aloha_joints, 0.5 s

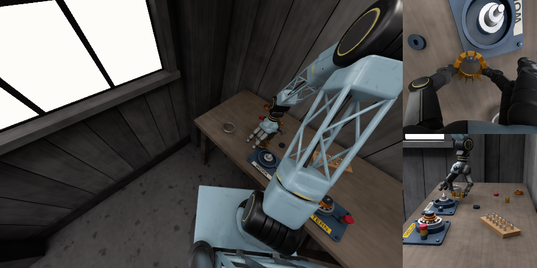R joints 25 33 10 119 -16 40 -119, 546 -170 928, -19 -3 -98, -44 90 6, 59, tips 0 -43 176, 30 109 169, 0 39 178, -30 108 169. Torso joints 548. Base. Camera 13 209 1689, 58 5 -81, 9 -100 0
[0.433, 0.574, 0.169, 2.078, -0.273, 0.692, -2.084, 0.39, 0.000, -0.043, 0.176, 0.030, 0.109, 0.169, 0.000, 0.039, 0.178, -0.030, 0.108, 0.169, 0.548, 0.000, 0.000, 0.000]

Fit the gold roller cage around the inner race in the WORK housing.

[0.563, 0.338, 0.207, 2.265, -0.166, 0.626, -2.133, 0.30, 0.000, -0.038, 0.175, 0.030, 0.100, 0.174, 0.000, 0.032, 0.177, -0.030, 0.100, 0.173, 0.548, 0.000, 0.000, 0.000]
